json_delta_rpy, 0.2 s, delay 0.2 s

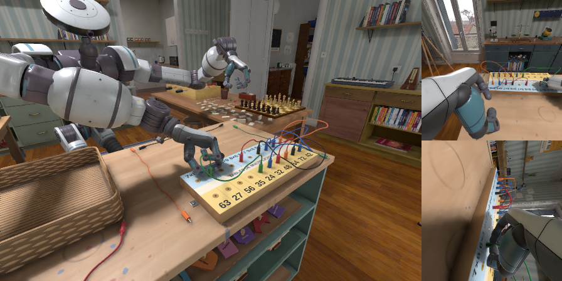R 911 -75 49, 67 -37 -64, 54 83 9, 0, tips 22 44 133, 29 69 136, 9 56 79. L 759 333 224, 1 -47 -88, -100 -3 1, 11, tips 24 -36 134, 26 -81 135, 9 -54 93. Camera 1193 -467 372, -53 74 -41, 82 58 -2

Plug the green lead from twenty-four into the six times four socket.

{"right": {"position": {"x": -1.8, "y": 0.4, "z": 4.0}, "thumb": {"thumb_x": -2.5, "thumb_y": -11.3, "thumb_z": 5.1}, "index": {"index_x": -1.4, "index_y": 11.6, "index_z": 7.1}}, "left": {"position": {"x": 0.0, "y": 0.1, "z": 0.0}, "grip": 0.10}}
